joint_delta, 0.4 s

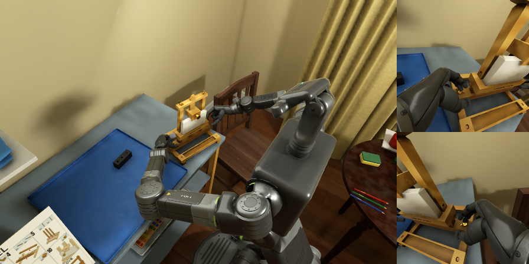R joints 37 75 -69 92 152 -11 -21, 475 -343 88, 19 74 -65, 97 -25 0, 24, tips 15 27 124, 24 66 125, 6 67 125, -10 40 66, -22 39 60. L joints 70 18 -102 71 88 -8 50, 535 -103 88, -19 -74 -64, -97 25 -1, 24, tips 15 -27 124, 24 -66 126, 6 -66 125, -10 -40 66, -21 -39 59. Torso joints 356. Base. Camera -33 641 1137, 35 -60 -72, -82 -56 7

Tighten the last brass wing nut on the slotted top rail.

R527498470510481515525499t500500500i500500500m500500500r500501499l500500500 L496492509500437493558501t500500500i500500500m500500500r500500500l500500500 T499 B500500500
